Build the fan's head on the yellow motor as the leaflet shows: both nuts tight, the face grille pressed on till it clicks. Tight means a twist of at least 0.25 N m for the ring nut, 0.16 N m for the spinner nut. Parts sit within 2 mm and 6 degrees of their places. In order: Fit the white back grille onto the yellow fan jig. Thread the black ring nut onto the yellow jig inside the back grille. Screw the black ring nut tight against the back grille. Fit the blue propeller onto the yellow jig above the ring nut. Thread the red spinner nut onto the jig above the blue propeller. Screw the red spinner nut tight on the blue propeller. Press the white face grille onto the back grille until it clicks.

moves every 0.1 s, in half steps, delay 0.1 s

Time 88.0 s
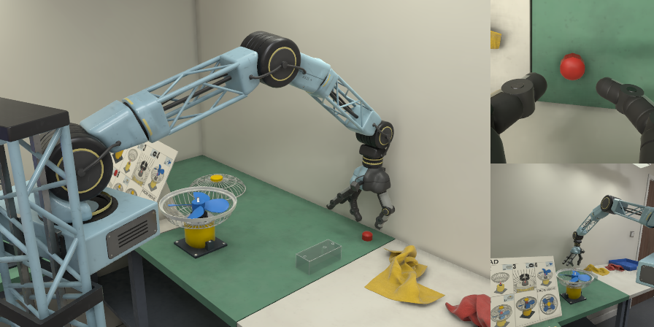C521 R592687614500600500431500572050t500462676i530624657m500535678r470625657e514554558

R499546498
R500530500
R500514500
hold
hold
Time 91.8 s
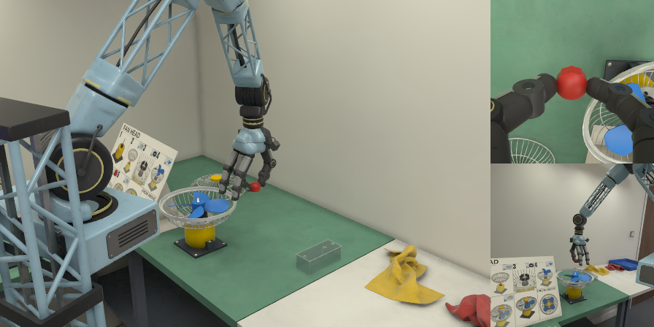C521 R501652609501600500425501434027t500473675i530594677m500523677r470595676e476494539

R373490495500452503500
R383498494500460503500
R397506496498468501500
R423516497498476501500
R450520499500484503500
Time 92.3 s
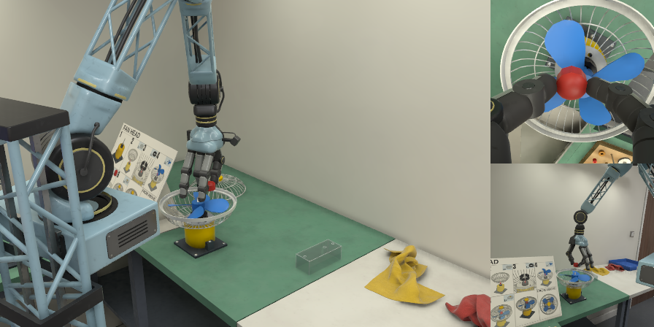C521 R468651608501600500458501409027t500473675i530594677m500523677r470595676e465488540

R478514498500492503500
R494506499
hold
R500500500
hold
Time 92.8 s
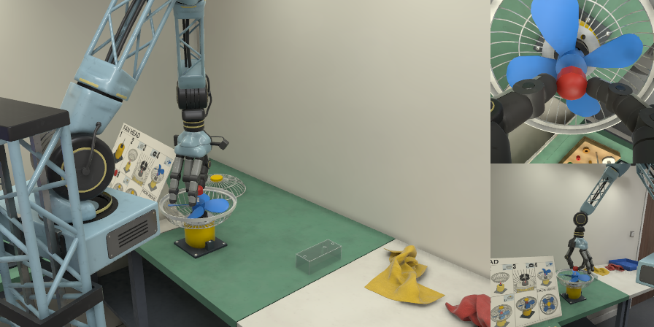C521 R462654608500600500465500406027t500473675i530594677m500523677r470595676e464489543

R502504499
R503508497
R502512499
R500510500
R500510500
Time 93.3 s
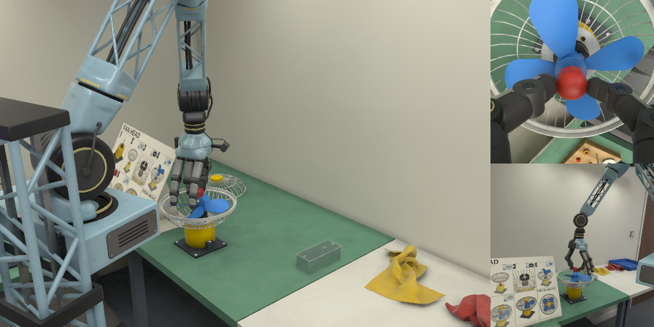C521 R462656607500600500465500406027t500473675i530594677m500523677r470595676e465490544

R500510500
R500512500
R500512500
R500510500
R502510499
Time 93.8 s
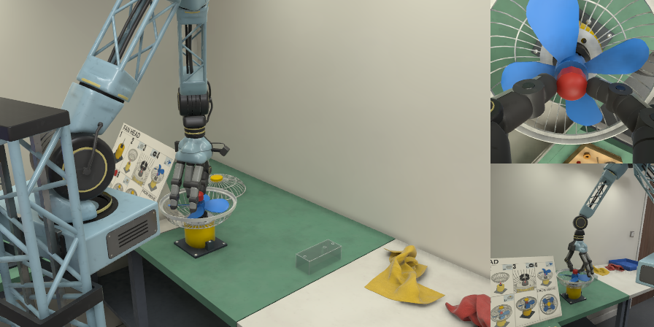C521 R462659607500600500465500406027t500473675i530594677m500523677r470595676e466491546

hold
R500500500
R502500499
R502500499
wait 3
R502500499500516500500
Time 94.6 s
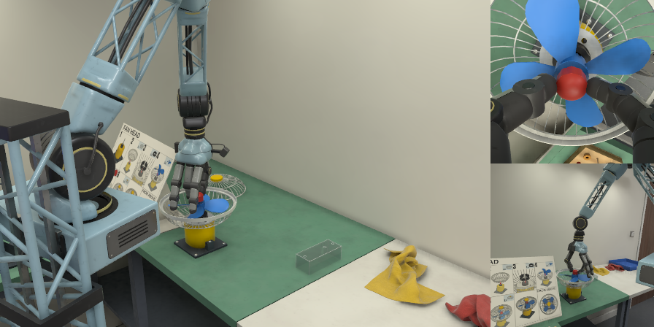C521 R462659607500600500465500406027t500473675i530594677m500523677r470595676e466492547

R500500500500532500500
R500500500500546500500
R500500500500558500500
R500502500500580500500
R500500500500598500500
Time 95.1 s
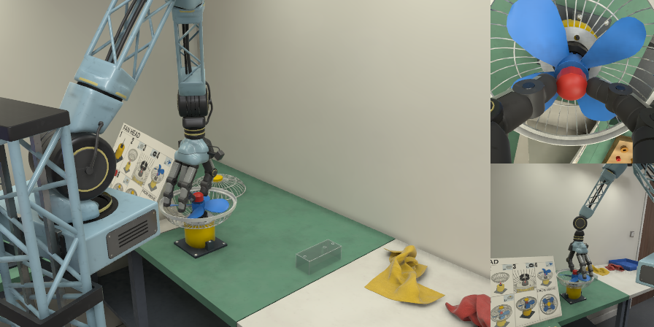C521 R462659608500600500431500428027t500473675i530594677m500523677r470595676e462491549

R500500500499606498500
R500502500499610498500
R498500501500610500500
R498500501500608500500
R500502500500608500500e450496524
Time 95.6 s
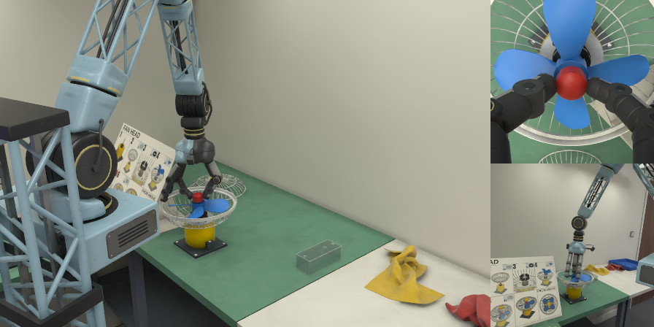C521 R461659608500600500402500520027t500473675i530594677m500523677r470595676e450488554

R500500500500608500500
R500500500499608498500
R500502500499608498500
R498500501500610500500
R500500500500610500500
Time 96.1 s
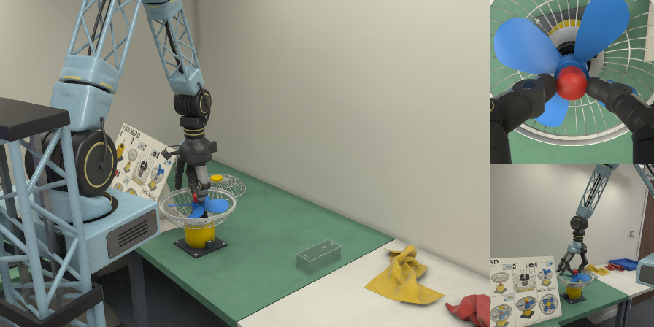C521 R462660608500600500467500594027t500473675i530594677m500523677r470595676e438488560

R500502500500608500500
R500500500500608500500
R500500500500608500500
R500502500500608500500
R500500500499608498500e446512525
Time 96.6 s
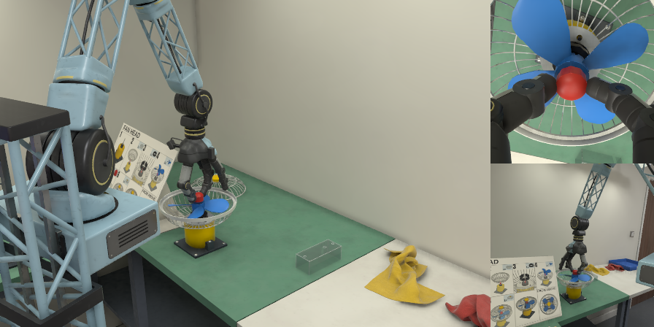C521 R462660608500600500564500577027t500473675i530594677m500523677r470595676e427489565

R500500500499608498500
R500502500500606500500
R500500500500604500500
R500500500500604500500
R500502500502602499500e446520525
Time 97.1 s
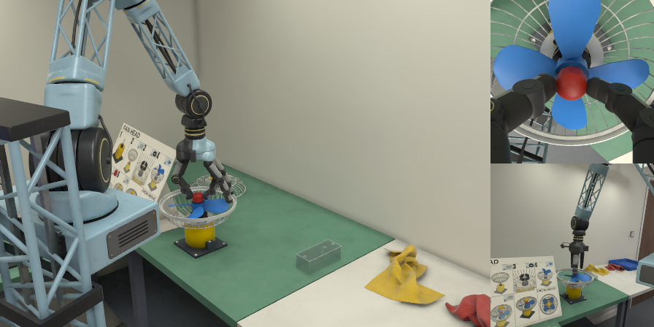C521 R462660608499600500599500486027t500473675i530594677m500523677r470595676e415492571

R500500500502600499500
R500500500499600498500
R500502500500600500500
R500500500500598500500
R500500500500598500500
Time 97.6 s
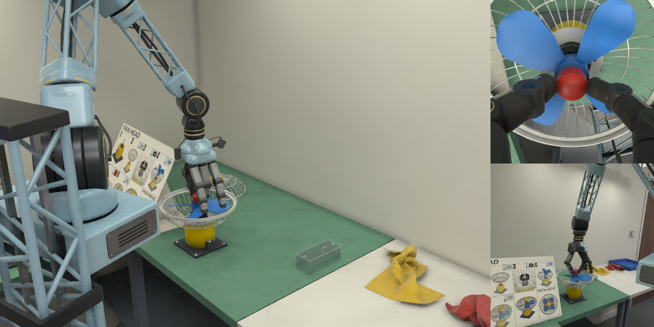C521 R462660608500600500546500411027t500473675i530594677m500523677r470595676e400497577

R500502500500596500500
R499500498500592500500
R500500500500584500500e455532521
R500500500500570500500
R500500500500540500500
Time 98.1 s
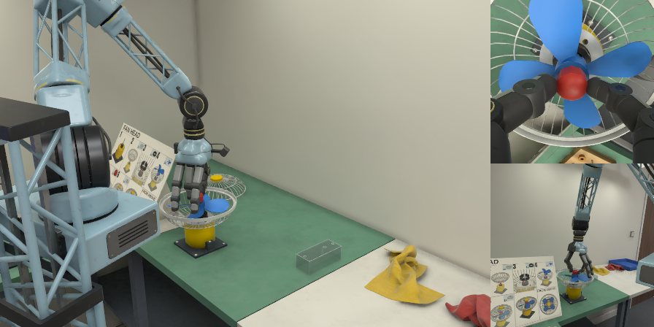C521 R461660608500600500463500407027t500473675i530594677m500523677r470595676e388505583

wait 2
Rt500513496m500480493
Rt500506498m500490497
Rt500499500m500499500
Rm500501500
R500500500500496500500
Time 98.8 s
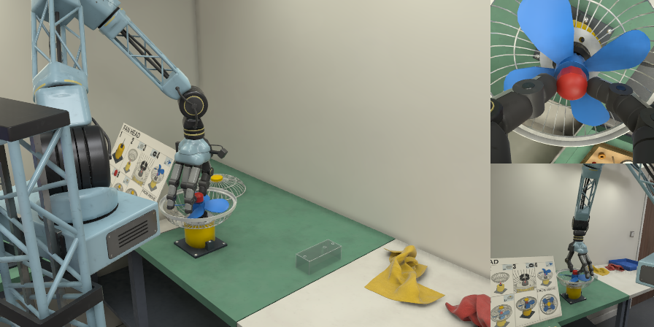C521 R461660608500600500453500411028t500472675i530594677m500524677r470595676e386507584

R502500499500474500500t500499500
R502500499500450500500m500501500
R502500499500428500500t500494500i500504498m500506500r500504498
R500500500500414500500t500494500i500516491m500507500r500516491e539474482
R500498500500406500500i500523487m500505500r500517491
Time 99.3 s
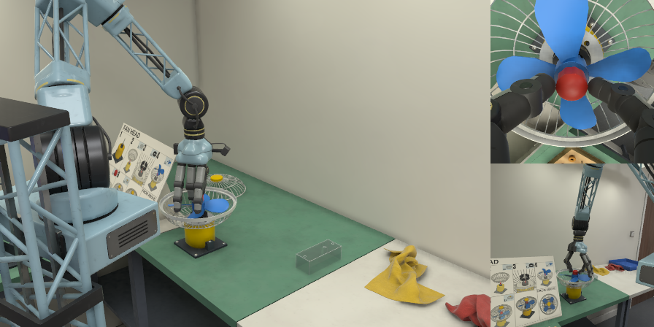C521 R462660608500600500486500401034t500470675i530595676m500527678r470595676e391503582

R502500499500406500500i500520488r500516490
R502500499500404500500i500514490r500514489
R500500500500402500500i500507494r500511491
R498498501498402501500i500505495r500508493e543480481
R500498500498400501500i500504496r500505496
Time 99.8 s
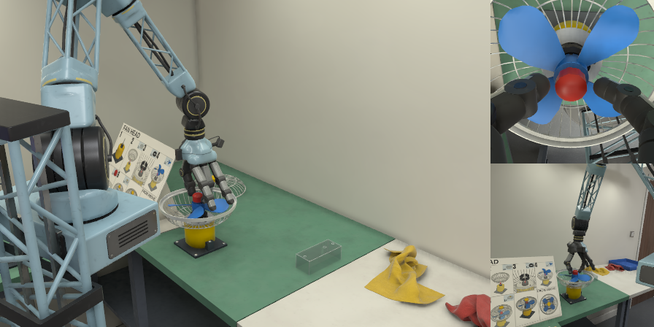C521 R462660608500600500569500428044t500465675i530621661m500532678r470620661e404496576

R501500502500398500500i500505496
R501500502501396502500i500503497
R500500500500396500500t500500501i500504496
R500498500500396500500i500502498e541488480
R499500498500398500500
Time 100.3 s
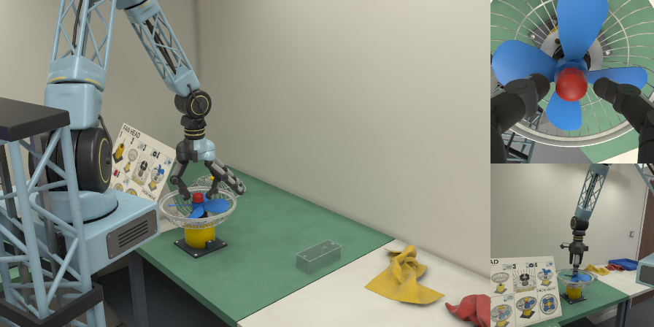C521 R462660608500600500599500517044t500465675i530623658m500532678r470625657e417491570

R500500500498398501500
R502500499498398501500
R500500500501396502500
R500500497501396502500
R502498496500398500500
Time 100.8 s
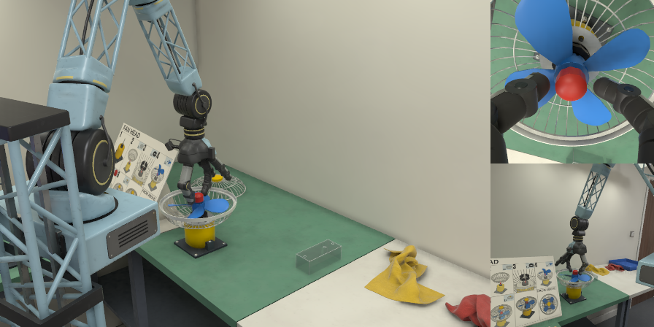C521 R462660608500600500540500591044t500465676i530625657m500532678r470625657e428489565

R502498499500398500500
R502500499498398501500
R500500497498398501500e537500486
R500500497500396500500
R499500498500396500500
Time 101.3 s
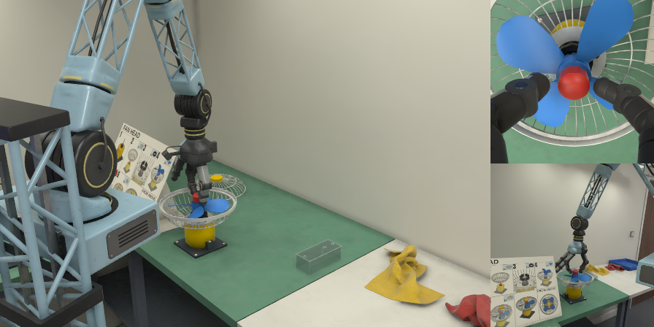C521 R462660607500600499447500585044t500465676i530625657m500532678r470625657e440488559

R502500499500398500500
R500500500501398502500
R498500501501398502500
R498500501500396500500e539506484
R498500501500396500500
